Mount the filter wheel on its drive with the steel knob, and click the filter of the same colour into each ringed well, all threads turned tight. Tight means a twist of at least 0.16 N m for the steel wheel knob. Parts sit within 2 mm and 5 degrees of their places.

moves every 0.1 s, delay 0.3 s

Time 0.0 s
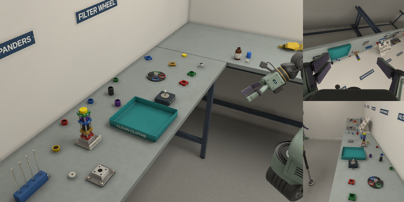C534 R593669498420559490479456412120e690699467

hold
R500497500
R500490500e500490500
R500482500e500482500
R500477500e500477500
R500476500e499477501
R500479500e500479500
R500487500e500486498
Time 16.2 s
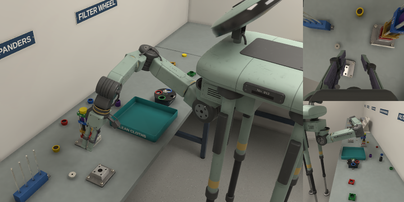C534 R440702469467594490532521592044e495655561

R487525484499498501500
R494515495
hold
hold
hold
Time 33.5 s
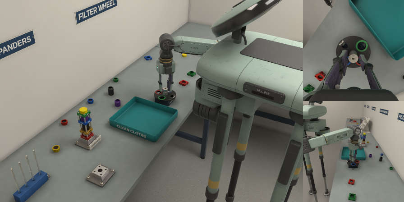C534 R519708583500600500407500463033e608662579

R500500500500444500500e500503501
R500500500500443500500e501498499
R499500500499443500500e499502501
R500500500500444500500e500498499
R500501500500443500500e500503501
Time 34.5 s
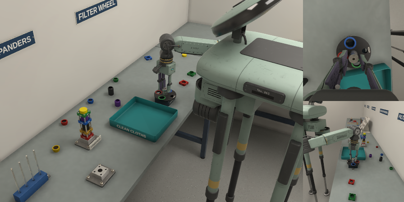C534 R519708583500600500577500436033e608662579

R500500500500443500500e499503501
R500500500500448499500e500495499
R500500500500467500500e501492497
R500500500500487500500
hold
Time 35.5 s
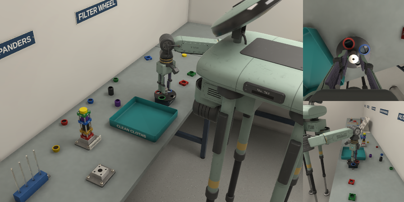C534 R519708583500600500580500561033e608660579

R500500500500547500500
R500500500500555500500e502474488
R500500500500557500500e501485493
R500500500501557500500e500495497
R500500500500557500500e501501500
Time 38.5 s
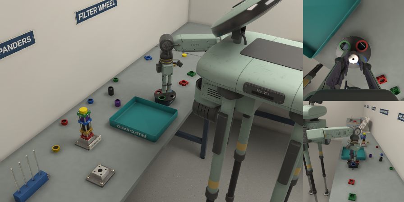C534 R519708583500600500476500597026e609649574

R500501500500470500500
R500501500500455500500
R500500500500449500500
R500500500500447500500e497525511
R500500500500447500500
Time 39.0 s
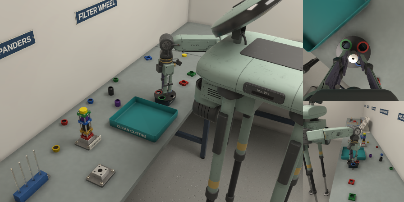C534 R519708583500600500454500589033e609652575

R500500500500447500500e498507503
R500501500500448500500e500498499
R500500500500448500500e500494498
R500500500500448500500
R500500500500448500500e500500500
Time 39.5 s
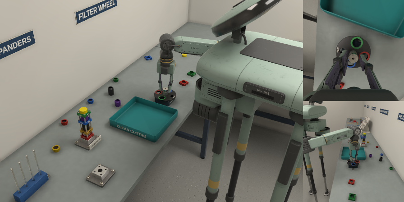C534 R519708583500600500401500513033e608662579

R500500499500447500500e499501500
R500500500500448500500e500494498
R500500500500448500500
R500500500500448500500e500500500
R500500500500448500500e500501500
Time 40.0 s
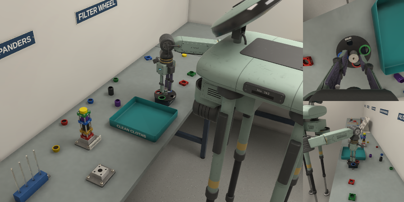C534 R519708583500600500433500426033e608662579

R500500500500447500500e499497499
R500500500500447500500e500500500
R500500500500447500500e499502501
R500500500500447500500e500500500
R500500500500447500500e499500500
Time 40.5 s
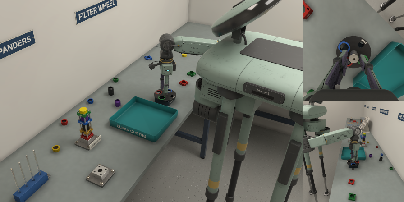C534 R519708583500600500522500402033e608662579

R500500500500447499500e501496499
R500500500500448500500
R500500500500448500500e500500500
R500500500500448500500e500500500
R501500500500447500500e502494497
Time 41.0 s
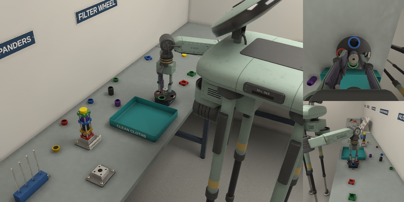C534 R519708583500600500593500463033e608661579

R500500500500451500500e500498499
R500500500500468500500
R500500500500488500500
hold
hold
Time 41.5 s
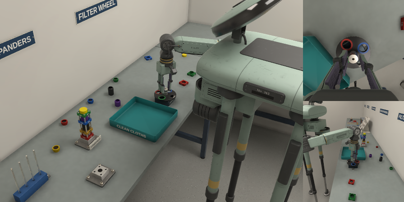C534 R519708583500600500585500553033e608661579

R500500500500507500488
R500500500500516500500
R500500500500533500500
R500500500500548500500
R500500500500554500500
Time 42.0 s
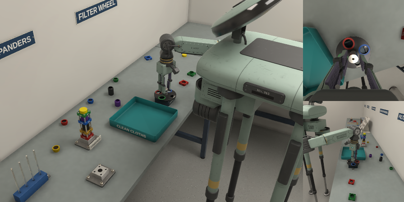C534 R519708583500600500581500559033e608662579

R500500500500556500500
R500500499500557500500e500488495
R500500499500558500500e500500500
R499500500500557500500e499499500
R499500500500557500500e499499500
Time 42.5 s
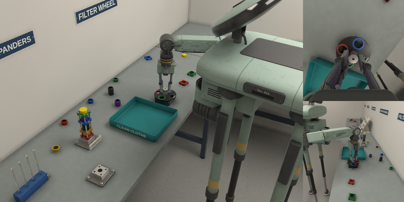C534 R519708583500600500598500482026e609652575

R499500500500557500500e500498499
R499500500500557500500e499503502
R499500500501556500500e500501501
R499500500501557500500e500501501
R499500500500557501500e500498499
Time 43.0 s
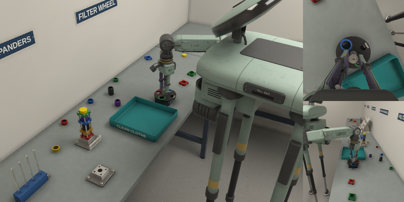C534 R519708583500600500532500405026e609651575

R499500501500556501500e501499499
R499500501501556500500e500502501
R499500501501558500500e500500500
R499500501500557500500e500503502
R500500501500556500500e500498499
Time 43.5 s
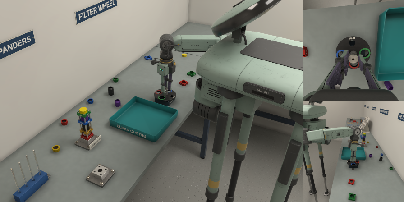C534 R519708583500600500436500424026e609651575

R500500501501557500500e500500500
R500500501501557500500e499500500
R500500501500556500500e500502501
R500500501500557500500
R500500501501556500500e501490495
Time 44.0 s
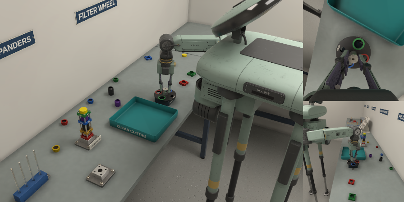C534 R519708583500600500402500518026e609651575

R500500501501553500500e500496498
R500500500500534500500
hold
hold
hold
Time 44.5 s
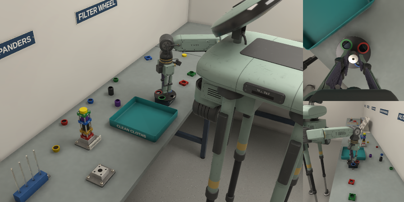C534 R519708583500600500464500593026e609649574

R500500500500493500510
R500500500500484500507
R500500500500469500500
R500500500500455500500e499522510
R500500500500448500500
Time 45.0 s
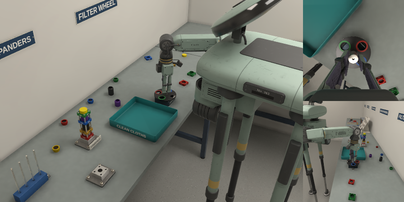C534 R519708583500600500471500596028e609649574

R500500500500446500500
R500500500500446500500
R500500500500445500500e499508503
R500501500500447499500e499500501
R500500500500447499500e501495499
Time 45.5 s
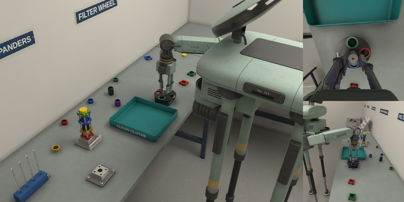C534 R519708583500600500412500548033e608659578

R500500500500445500500
R500500500500446500500e501501500
R500500500500446500500e500501500
R500500500500446500500e501495498
R500500500499446500500e500501500
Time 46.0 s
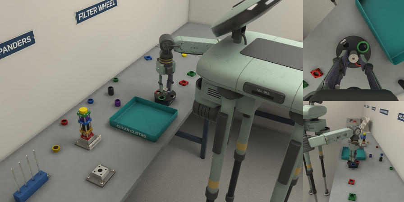C534 R519708583500600500412500453033e608662579

R500500500500446500500e500497499
R500500500500446500500e500503501
R500500500500446500500e500500500
R500501500500446500500e501502500
R500500500500447500500e500498499
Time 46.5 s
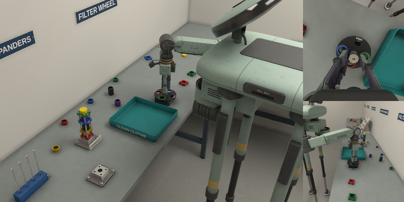C534 R519708583500600500491500400033e608661579

R500500500500447500500e500500500
R500500500500446500500e500498499
R500500500500446500500e500500500
R501500500500446499500e499504502
R500500500500447499500e499500501
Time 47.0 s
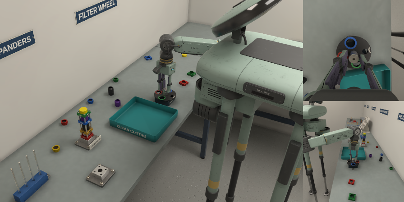C534 R519708583500600500578500438033e608662579

R500500500500447500500e500500500
R500499500500447500500e501498499
R500500500500449500500e499503501
R500500500500468500500
R500500500500488500500
